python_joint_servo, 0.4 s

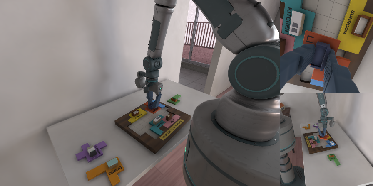R joints 27 44 122 1 14 77, 425 -198 873, 0 0 -100, 97 -26 0, 22. Torso joints 287. Base. Camera 141 442 1331, 43 -77 -48, -87 -49 0
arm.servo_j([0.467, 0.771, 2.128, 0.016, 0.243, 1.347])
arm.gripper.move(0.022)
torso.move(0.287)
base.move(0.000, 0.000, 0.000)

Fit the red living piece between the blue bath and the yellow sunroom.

arm.servo_j([0.461, 0.782, 2.123, 0.016, 0.238, 1.359])
arm.gripper.move(0.000)
